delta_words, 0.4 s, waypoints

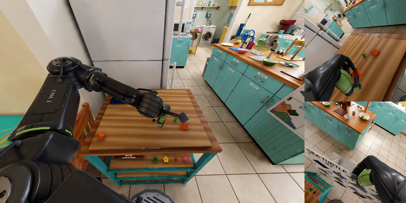R 642 71 132, -35 91 22, 93 32 18, 0, tips 15 40 124, 19 53 126, 4 54 125, -13 53 122, -27 52 109. L 53 404 308, 1 100 0, -44 0 -90, 11, tips 18 -29 107, 18 -64 108, 6 -45 63, -10 -42 56, -22 -42 51. Base. Head 24 41. Camera 1361, 0 66 75, 100 0 0

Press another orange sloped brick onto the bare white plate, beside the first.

R left 1 up 1 near 2 tipaway 0 open 1t503519492i500485494m500497499r500498499 L near 1 tipaway 0 close 11t500496498i500505498m500500500r500500500l500500500 B485518584
